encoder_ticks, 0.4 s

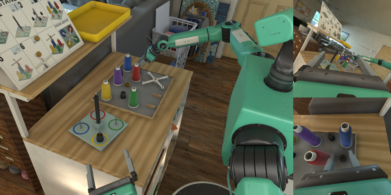R joints 83 72 -101 88 -92 32 1, 685 -514 76, 62 17 -76, 26 -97 -1, 44. L joints -27 55 18 128 -25 29 -70, 464 303 250, 62 -76 20, -77 -53 36, 110. Torso joints 591. Base. Camera 243 677 865, 23 -73 -64, -93 -35 7
2990,2871,901,3044,999,2412,2064,44,1742,2671,2256,3505,1762,2377,1247,110,591,0,0,2048

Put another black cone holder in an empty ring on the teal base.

2990,2869,901,3045,994,2412,2070,43,1742,2670,2255,3505,1762,2377,1247,110,591,0,0,2048
